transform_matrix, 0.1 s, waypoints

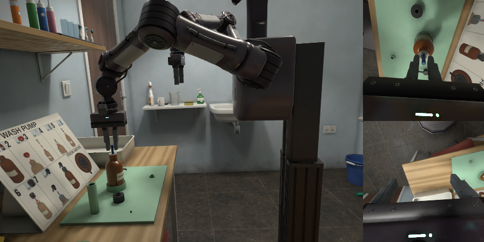R 382 -186 362, 0 0 -100, 0 100 0, 110. L 557 201 167, 0 0 -100, 98 21 0, 16. Base. Camera 165 951 415, 18 -96 -21, -98 -18 -5
right matrix: -1.000 0.000 -0.002 0.382 0.000 1.000 -0.001 -0.186 0.002 -0.001 -1.000 0.362; gripper: 0.110
left matrix: -0.208 0.978 0.001 0.557 0.978 0.208 0.002 0.201 0.001 0.002 -1.000 0.167; gripper: 0.016
base: 0.000 0.000 0.000

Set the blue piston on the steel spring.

right matrix: -1.000 0.000 -0.001 0.382 0.000 1.000 -0.001 -0.186 0.001 -0.001 -1.000 0.362
left matrix: -0.213 0.977 -0.003 0.557 0.977 0.213 0.006 0.201 0.007 -0.001 -1.000 0.168; gripper: 0.022
